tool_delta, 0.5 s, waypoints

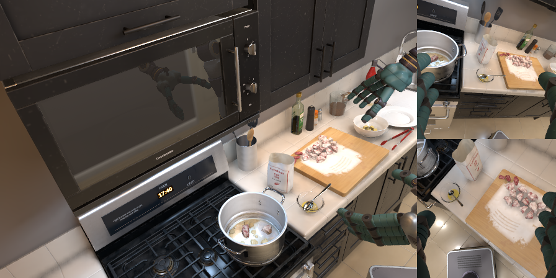R 630 753 1214, -62 78 3, 23 15 96, 194, tips 0 -112 234, 37 111 236, 0 111 236, -37 111 236. L 428 725 639, -35 38 86, 82 -32 48, 194, tips 0 112 232, 37 -110 235, 0 -110 235, -37 -110 235. Camera 1164, -7 57 82, 99 11 0

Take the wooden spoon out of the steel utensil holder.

R506528551492499512484t500510498i500492499m500492499r500492499 L529512603514485504485t500495500i500509500m500509500r500509500
